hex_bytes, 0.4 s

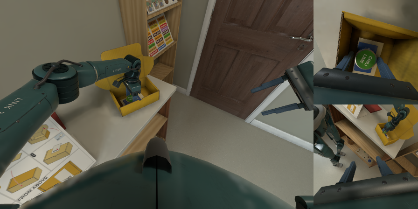R 306 282 249, -71 69 12, -25 -41 88, 60. L -139 518 475, -15 98 -9, -53 0 84, 69. Base. Head 0 50. Camera 556, 0 77 64, 100 0 0

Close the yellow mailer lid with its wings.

8008008008008008007488AA7E64AD7F37FA81B5E8800800800800800
